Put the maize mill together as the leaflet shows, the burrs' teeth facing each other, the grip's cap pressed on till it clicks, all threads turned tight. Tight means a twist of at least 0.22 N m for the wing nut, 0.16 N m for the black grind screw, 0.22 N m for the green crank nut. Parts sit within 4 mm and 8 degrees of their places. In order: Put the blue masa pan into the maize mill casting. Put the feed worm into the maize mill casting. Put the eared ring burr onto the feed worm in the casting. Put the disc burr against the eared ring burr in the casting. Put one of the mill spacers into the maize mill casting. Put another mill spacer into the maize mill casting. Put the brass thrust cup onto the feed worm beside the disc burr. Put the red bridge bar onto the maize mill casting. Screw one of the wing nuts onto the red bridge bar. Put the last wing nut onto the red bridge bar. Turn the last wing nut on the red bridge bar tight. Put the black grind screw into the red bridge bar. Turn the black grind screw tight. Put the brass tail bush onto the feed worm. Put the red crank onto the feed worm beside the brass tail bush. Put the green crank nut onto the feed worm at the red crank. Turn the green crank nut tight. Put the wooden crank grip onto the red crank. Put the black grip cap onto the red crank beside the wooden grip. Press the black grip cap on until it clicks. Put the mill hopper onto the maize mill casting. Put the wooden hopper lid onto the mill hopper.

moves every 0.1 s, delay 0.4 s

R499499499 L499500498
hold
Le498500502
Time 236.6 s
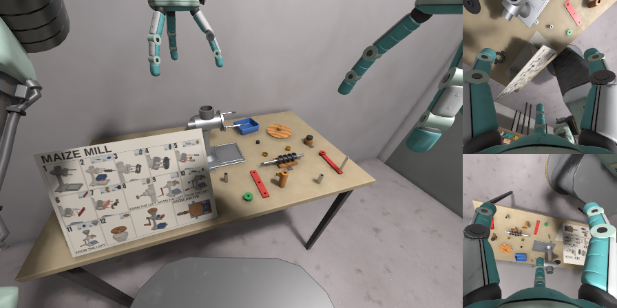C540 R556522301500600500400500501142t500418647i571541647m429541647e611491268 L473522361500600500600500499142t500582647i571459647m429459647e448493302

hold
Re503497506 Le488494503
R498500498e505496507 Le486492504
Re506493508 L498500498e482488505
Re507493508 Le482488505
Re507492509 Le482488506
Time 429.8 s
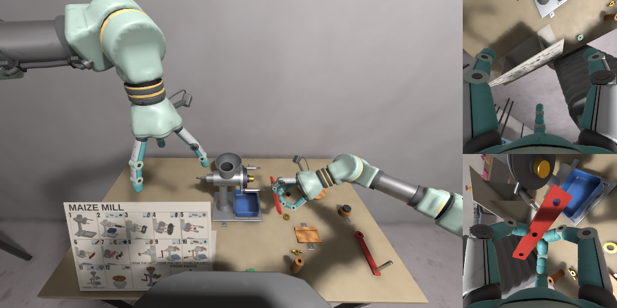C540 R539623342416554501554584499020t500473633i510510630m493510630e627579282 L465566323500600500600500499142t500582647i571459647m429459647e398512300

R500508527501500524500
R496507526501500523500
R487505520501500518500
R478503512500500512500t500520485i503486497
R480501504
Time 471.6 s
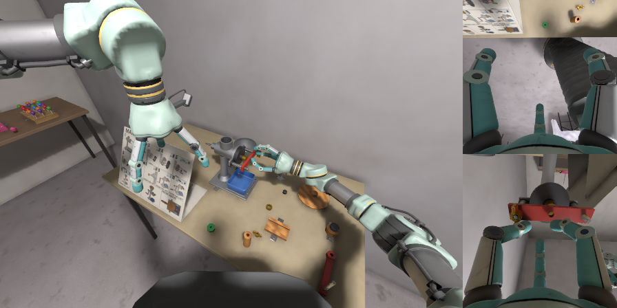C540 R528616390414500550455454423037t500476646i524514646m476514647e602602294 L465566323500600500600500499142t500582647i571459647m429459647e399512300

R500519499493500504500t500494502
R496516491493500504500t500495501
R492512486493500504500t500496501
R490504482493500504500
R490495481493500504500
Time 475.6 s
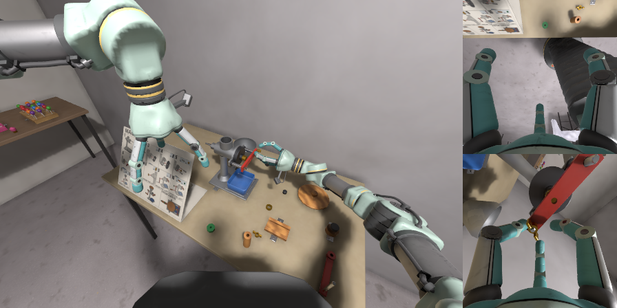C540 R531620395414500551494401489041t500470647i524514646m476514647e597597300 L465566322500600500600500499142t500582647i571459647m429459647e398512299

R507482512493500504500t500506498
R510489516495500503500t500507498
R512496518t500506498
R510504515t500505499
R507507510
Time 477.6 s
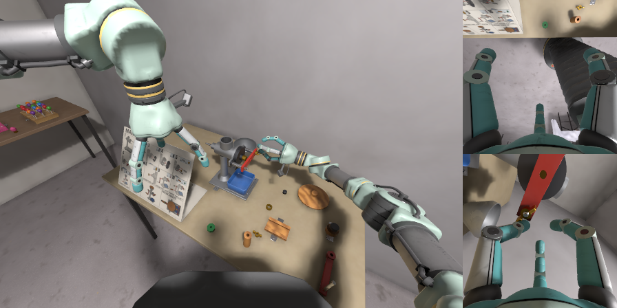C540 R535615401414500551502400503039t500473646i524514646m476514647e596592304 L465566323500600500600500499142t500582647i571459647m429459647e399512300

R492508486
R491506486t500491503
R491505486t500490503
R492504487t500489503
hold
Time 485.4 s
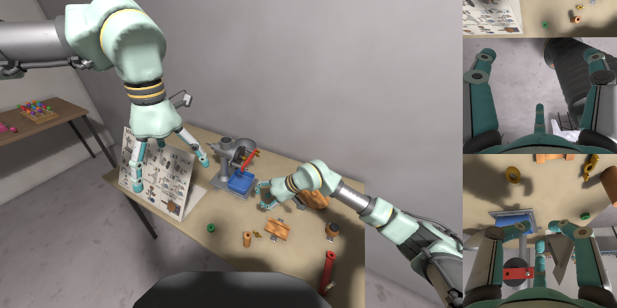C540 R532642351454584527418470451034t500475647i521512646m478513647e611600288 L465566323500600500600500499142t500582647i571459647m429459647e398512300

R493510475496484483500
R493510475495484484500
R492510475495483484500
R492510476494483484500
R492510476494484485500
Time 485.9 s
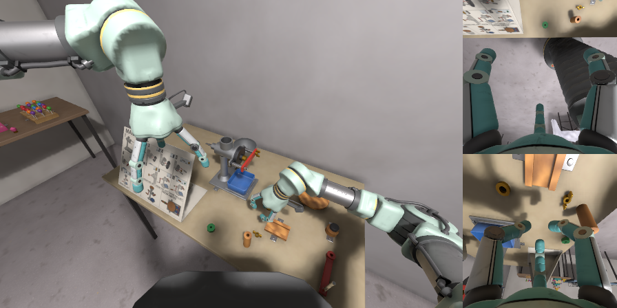C540 R529647341473595516425489435034t500475647i521512646m478513647e606594295 L465566323500600500600500499142t500582647i571459647m429459647e399512300

R494508480494486487500
R496506484495489490500
R498503490
hold
hold
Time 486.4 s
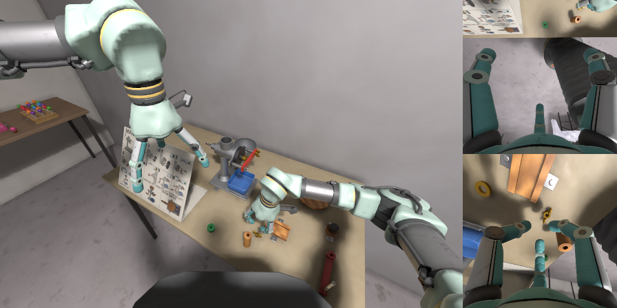C540 R526652331493600504442499419034t500475647i521512646m478513647e598590304 L465566323500600500600500499142t500582647i571459647m429459647e399512300

hold
hold
hold
hold
R500499500
hold
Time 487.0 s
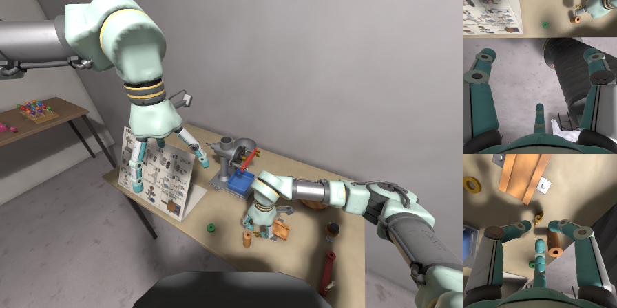C540 R526653327500600500448500414034t500475647i521512646m478513647e593588308 L465566323500600500600500499142t500582647i571459647m429459647e399512300

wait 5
R501511499500501500500
R501522500500502499500
R501532500
R500532500500502500500
R501526500
R501519499501501500500
hold
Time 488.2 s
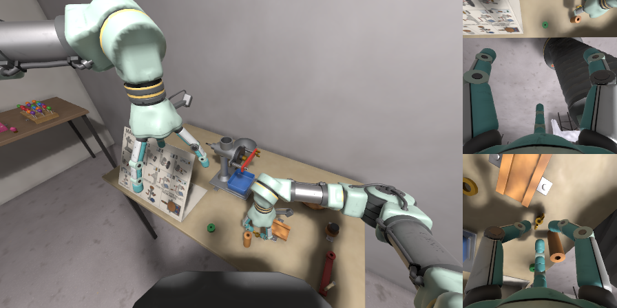C540 R526658328500600499447500415034t500475647i521512646m478513647e593590307 L465566323500600500600500499142t500582647i571459647m429459647e399512300

R500504499
hold
hold
hold
Rt500505500i497498500m504498500
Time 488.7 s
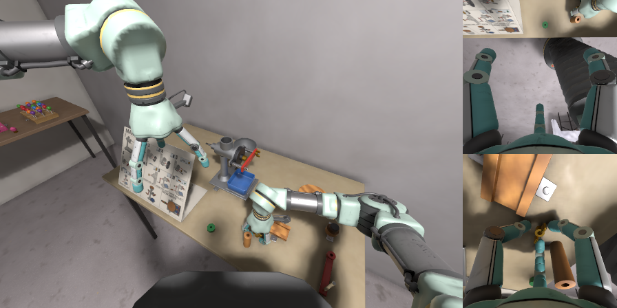C540 R526667328500600500446500416034t500475647i521512646m478513647e591596304 L465566323500600500600500499142t500582647i571459647m429459647e399512300

hold
Rt500505500i496498500m504497500
Rt500505500i496498500m504497500
Rt500505500i496498500m504497500
Rt500505500i496498500m504498500
Rt500505500i496498500m504498500
Rt500501500i496497500m504497500
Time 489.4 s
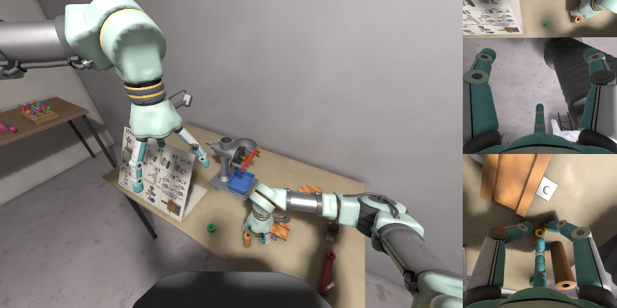C540 R526667328500600500446500416026t500479647i519511646m482511646e591596304 L465566323500600500600500499142t500582647i571459647m429459647e399512300

Ri496497500m499500500
Ri495496500
Rt500500499i495496499
Rt500503499i498498499m502498499
Rt500508497i494496496m509494496
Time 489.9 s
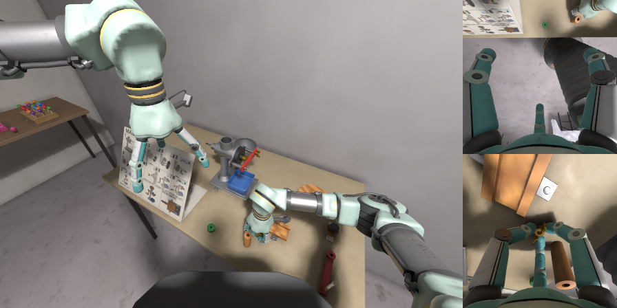C540 R526667328501600500446501416016t500484647i514509647m486509647e591596305 L465566323500600500600500499142t500582647i571459647m429459647e399512300

Rt500513494i490493493m515491492
Rt500515493i486491491m517489491
Rt500514493m515489491
hold
Ri487493492
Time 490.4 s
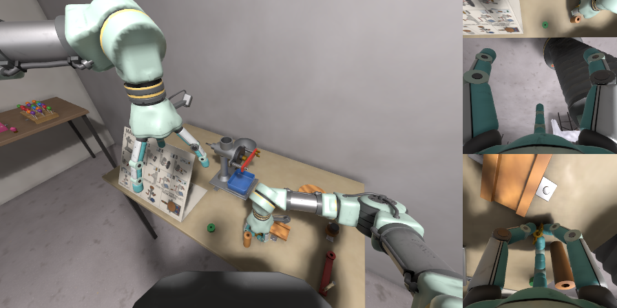C540 R526667328501600500446500416013t500484647i510506646m486509646e591596305 L465566323500600500600500499142t500582647i571459647m429459647e399512300

Rm514488491
hold
hold
R500485499
R500472500500499501500
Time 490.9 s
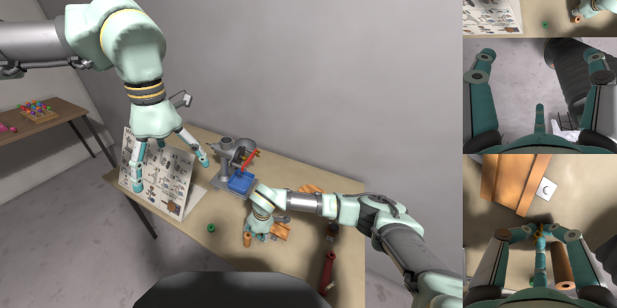C540 R526667328501600500446500416010t500486646i509505645m488508646e591596304 L465566323500600500600500499142t500582647i571459647m429459647e399512300

R501462504503495505500
R502462507505491508500
R503470510508487512500
R503477512510485513500i488493492m514487490
R504484512511484514500
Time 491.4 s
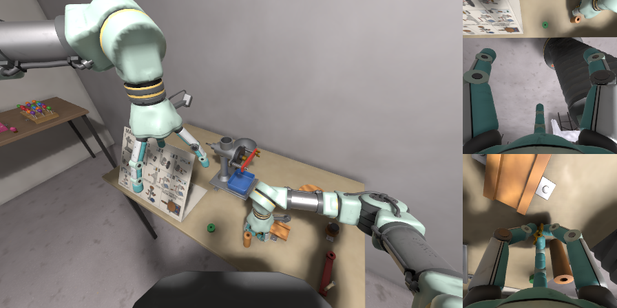C540 R526664328500600500446500416010t500486646i509505645m488508646e592594305 L465566323500600500600500499142t500582647i571459647m429459647e399512300

R503486513512484513500
R503486513513485513500
R502487513513485513500
R502487513514485513500i489493493m514487490
R503487514515485512500
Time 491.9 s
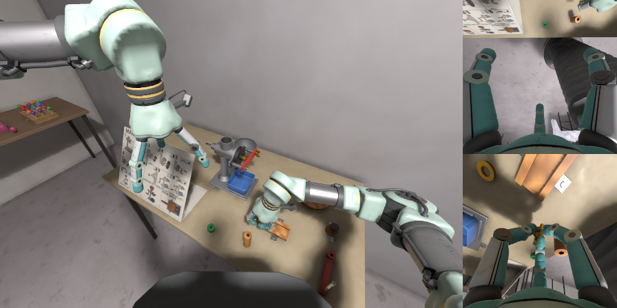C540 R526652333484598510461503408010t500486646i509505645m487508646e601590302 L465566323500600500600500499142t500582647i571459647m429459647e399512300

R503487513516486511500
R503487513516486511500
R502487513516487511500
R503487513517487511500
R502487513518488510500
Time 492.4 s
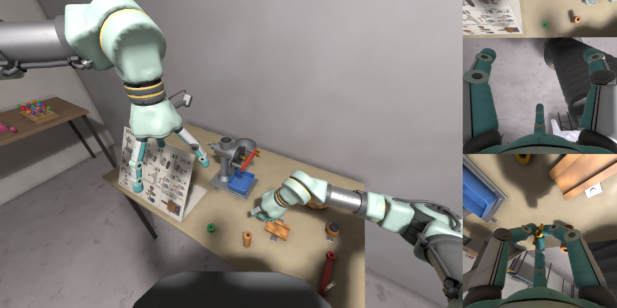C540 R527647339462590522481516403010t500485646i508505645m487507646e611591294 L465566323500600500600500499142t500582647i571459647m429459647e399512300

R502487513519488510500i490493494m514486490
R502487513519489509500
R502488513519489509500
R502487514520490509500
R502488513520490509500
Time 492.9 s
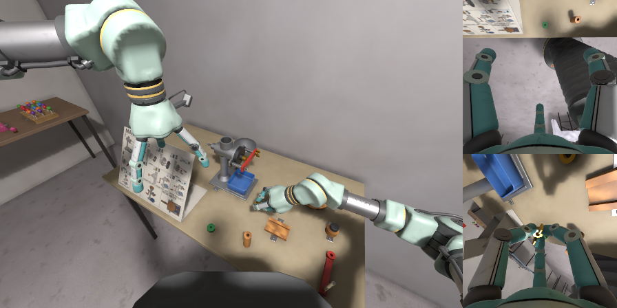C540 R527641346444576533496537407010t500485646i508505645m487507646e618592286 L465566323500600500600500499142t500582647i571459647m429459647e398512300

R501487513521491509500
R501488513521492509500
R501487514522493508500
R502487514522494508500
R501488514522495507500
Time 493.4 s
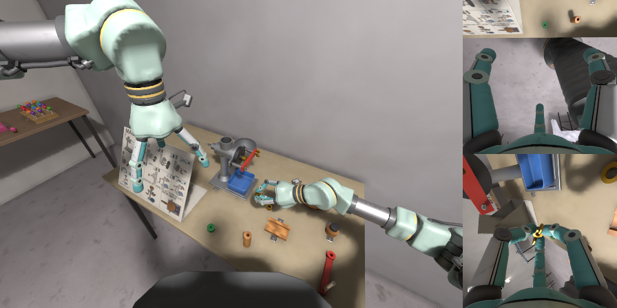C540 R528636352429557541504562422010t500485646i509505645m487507646e621593280 L465566323500600500600500499142t500582647i571459647m429459647e398512300

R501488513523495507500
R500487513523496507500i491493495
R500487513524497508500
R499487514524498508500
R496489515523498507500
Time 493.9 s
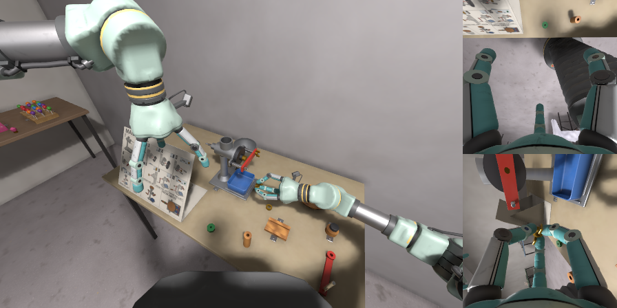C540 R528631358419534548502583445010t500485646i509505645m487507646e620599276 L465566323500600500600500499142t500582647i571459647m429459647e398512300

R489491517518499505500
R482493517511500503500
R483496512
R490497505502500500500
R496498500m514485490
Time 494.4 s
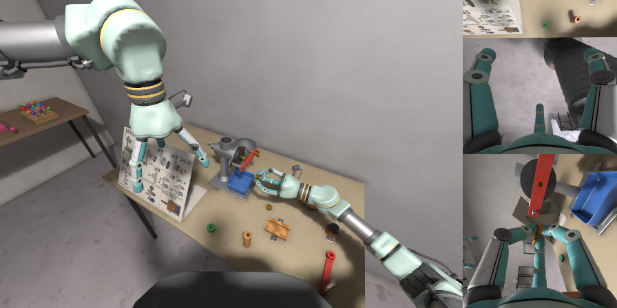C540 R528625365414508550494597475010t500485647i509505646m487507646e608616271 L465566323500600500600500499142t500582647i571459647m429459647e398512300

R499498499501500500500
hold
hold
R500499499i492494495m514485489
hold
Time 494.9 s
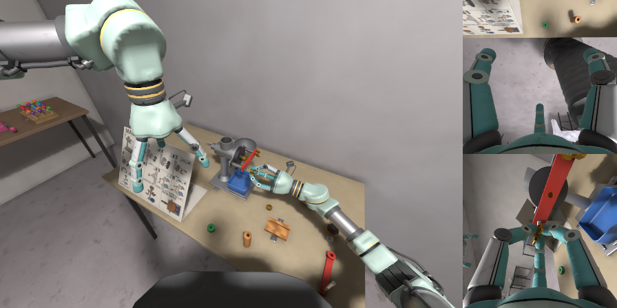C540 R523624370414501551492598485010t500485647i509505646m487507646e601620274 L465566323500600500600500499142t500582647i571459647m429459647e399512300

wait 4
R499499500
R498500501501500501500
R497500502
R496500502i493493495
R496499502
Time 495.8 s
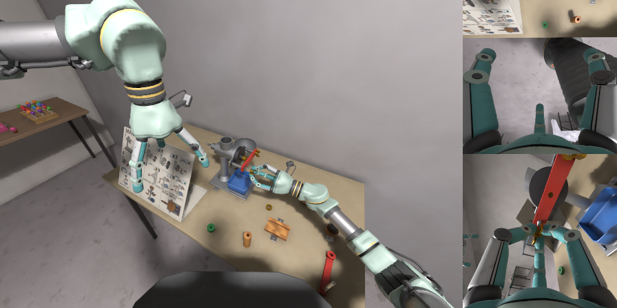C540 R523624370414500551491599485011t500485647i509505646m487507646e600621274 L465566323500600500600500499142t500582647i571459647m429459647e399512300

R495499502
R495499502
R494499502
R494498502500500501500
R494498502t499515492i494494496
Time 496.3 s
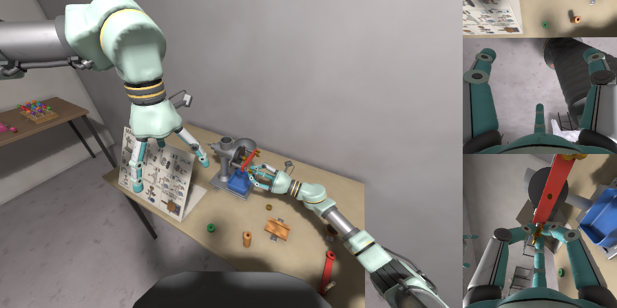C540 R522624371414499551490599486011t500485647i509505646m487507646e599621275 L465566323500600500600500499142t500582647i571459647m429459647e399512300

R495498502
R495498502
R495499502
R495499501
hold
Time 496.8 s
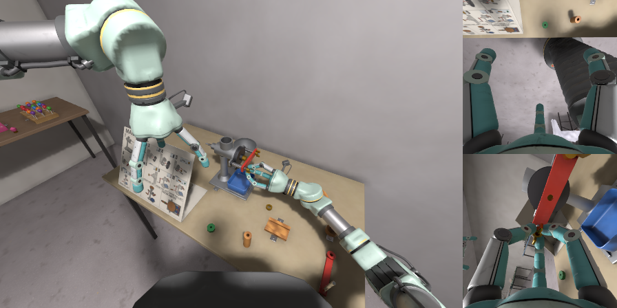C540 R520624372414498551490598486011t500485647i509505646m487507646e596622277 L465566323500600500600500499142t500582647i571459647m429459647e399512300

hold
R499499499493500504500
R499499499484500509500
R498499498468500518500
R498499498455499526500
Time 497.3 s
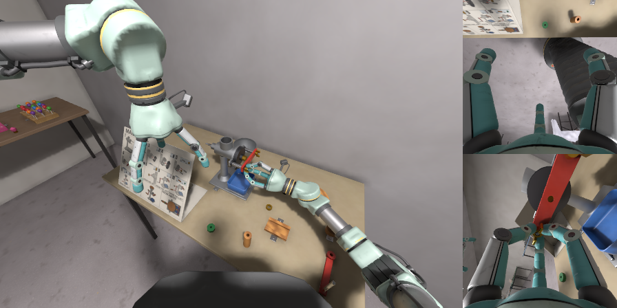C540 R518624373414498551490598486011t500485647i509505646m487507646e595622278 L465566323500600500600500499142t500582647i571459647m429459647e399512300

R498499497446499532500
R498499497442499534500
R498498497441499534500
R498498497441499534500
R498497498441499534500
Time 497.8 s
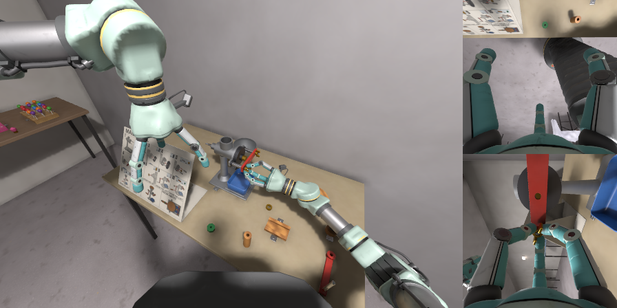C540 R518625373414498551470582451011t500485647i509504646m488507646e596621278 L465566323500600500600500499142t500582647i571459647m429459647e398512300

R498497498445499533500
R498498498461499523500
R499498499479499513500
hold
R499499499498500501500
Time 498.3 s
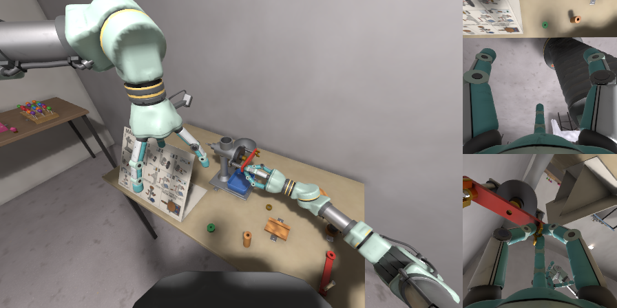C540 R517624372414499551449496414011t500485647i509504646m488507646e601616280 L465566323500600500600500499142t500582647i571459647m429459647e398512300

Ri493496496m513485490
hold
hold
R500497500500500499500t500508496i497498498m507492495
R500496500499500498500t500499500i500499500m501500500
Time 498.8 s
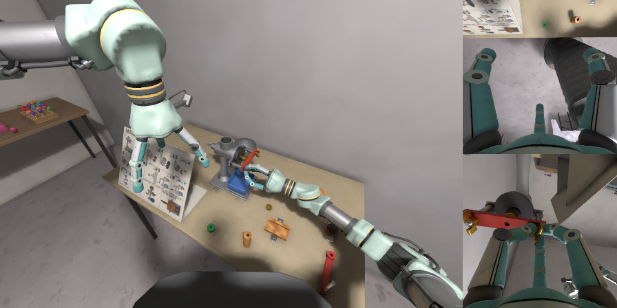C540 R517624372414498551453466419011t500485646i509504646m488507646e603614282 L465566323500600500600500499142t500582647i571459647m429459647e398512300

R500496499t500498500i501500500m499501500
R499497498t500497500i502501500m497501500
R498498496t500497500i503502500m496501500
R497499495t500493500i510506500m492503500
R496501493t500488499i513508500m490505500
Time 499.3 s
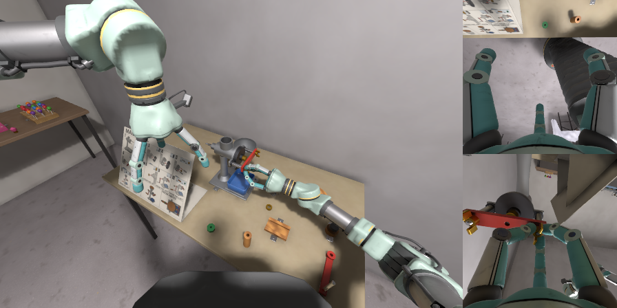C540 R517624372414500551452466419013t500484647i510505646m487508646e603613282 L465566323500600500600500499142t500582647i571459647m429459647e398512300

R496502492t500489499i510507500
R496503491t500496500
R495503490m498501501
R493502487
R491499484
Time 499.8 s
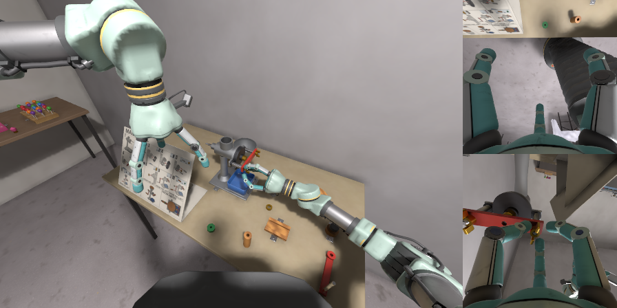C540 R517624371414500551452466419033t500473646i520511646m479512646e604612281 L465566323500600500600500499142t500582647i571459647m429459647e399512300

R490492483498499501500t500501500
R491485485496499503500t500503499
R494479490495499504500t500504499
R498476497494500504500t500505499
R503475505494500504500t500505499
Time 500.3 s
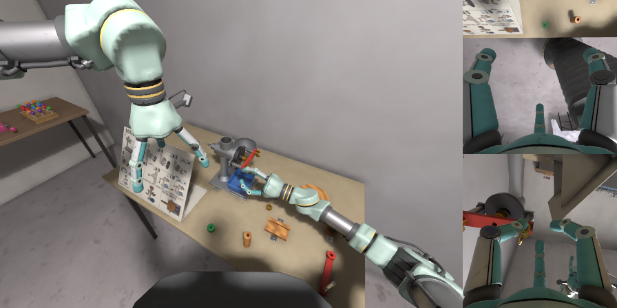C540 R514625366414501551452466420042t500469647i524514646m476514647e605614279 L465566323500600500600500499142t500582647i571459647m429459647e398512300

R507480512494500503500
R510487517495500503500
R511496519495500503500
R510506517494500504500t500497501
R508512514494500504500t500496501
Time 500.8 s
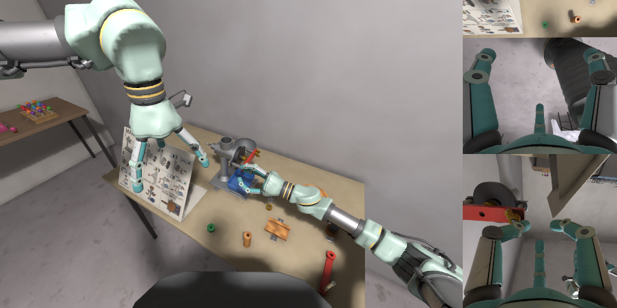C540 R513618364414500551454456423038t500475646i524514646m476514647e609610280 L465566323500600500600500499142t500582647i571459647m429459647e399512300

R505518507493500504500t500495501
R501519500494500503500t500494501
R496517492493500503500t500495501
R493512487494500503500t500496501
R490505482493500504500
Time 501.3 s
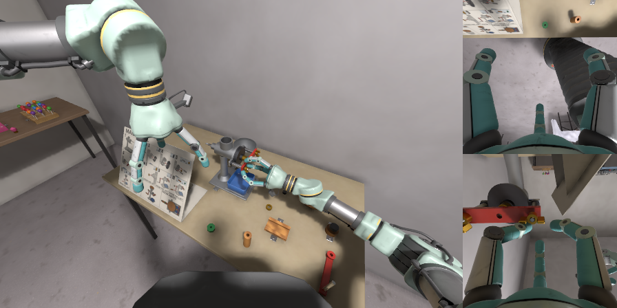C540 R517618371414500551457447427037t500476646i524514646m476514647e608608284 L465566323500600500600500499142t500582647i571459647m429459647e399512300

R489497482493500504500
R491488484493500504500t500502500
R493482488494500504500
R498477495494500504500t500505499
R501476502494500504500t500506499
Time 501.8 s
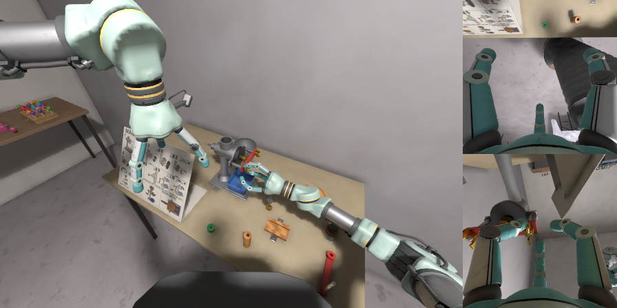C540 R515623368414500551460438432043t500468647i524514646m476514647e606611281 L465566323500600500600500499142t500582647i571459647m429459647e398512300

R506478510494500504500t500507498
R510483516495500503500t500506499
R512492519495500503500t500504499
R512500520495500503500
R510509517494500504500t500497501
